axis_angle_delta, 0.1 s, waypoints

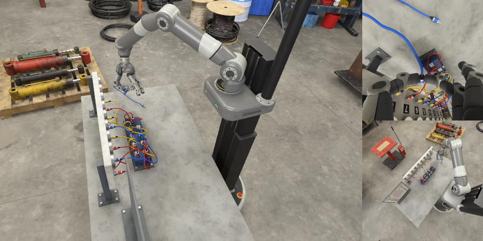R 518 -389 1027, 11 41 -91, -79 59 17, 8, tips 0 -18 158, 30 95 176, 0 13 161, -30 95 176. Base. Camera 730 868 1989, -32 -65 -69, -93 37 8

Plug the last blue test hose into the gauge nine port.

position: 2.9 -2.1 0.1; rotation: 0.13 -0.02 -0.99 36.3; gripper: 0.0; thumb: 0.0 1.9 -1.3; index: 0.0 0.0 0.0; middle: 0.0 -2.8 -2.0
base: 0.0 0.0 0.0
